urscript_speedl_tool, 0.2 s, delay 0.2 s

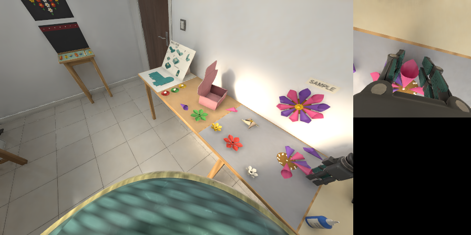R 696 631 171, 0 100 1, -84 0 -54, 46. Base. Camera 1450, 0 75 67, 100 0 0

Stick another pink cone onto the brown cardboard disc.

speedl(in_tool([0.001, 0.001, 0.022, 0.00, 0.00, 0.00]), a=5)
rq_move(157)
set_base([0.000, 0.000, 0.00])
